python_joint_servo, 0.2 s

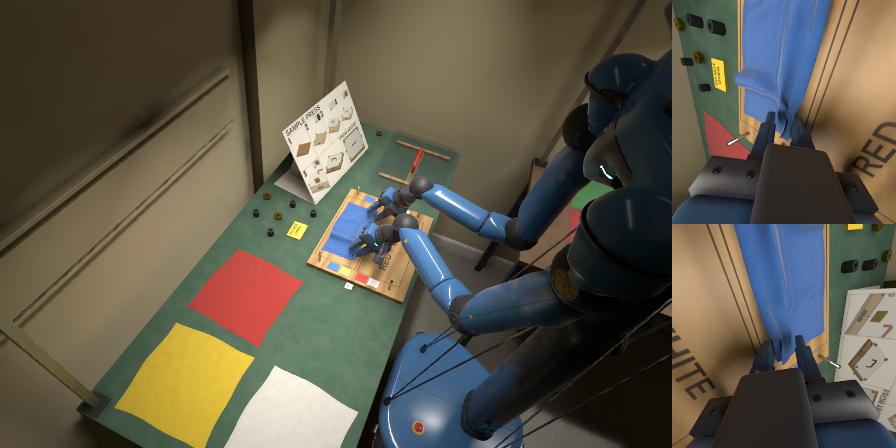R joints 11 -7 100 7 -60 -103, 514 -277 27, 56 0 -83, 83 0 56, 32. L joints -46 14 76 -26 -67 -39, 513 -97 26, 56 0 -83, -83 0 -56, 26. Torso joints 747. Base. Camera 345 702 1069, 20 -63 -75, -91 -40 9
right.servo_j([0.194, -0.114, 1.753, 0.121, -1.055, -1.796])
right.gripper.move(0.032)
left.servo_j([-0.796, 0.237, 1.334, -0.457, -1.168, -0.683])
left.gripper.move(0.026)
torso.move(0.747)
base.move(0.000, 0.000, 0.000)

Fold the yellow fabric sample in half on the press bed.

right.servo_j([0.196, -0.124, 1.770, 0.122, -1.063, -1.798])
left.servo_j([-0.801, 0.230, 1.352, -0.457, -1.180, -0.683])
left.gripper.move(0.032)
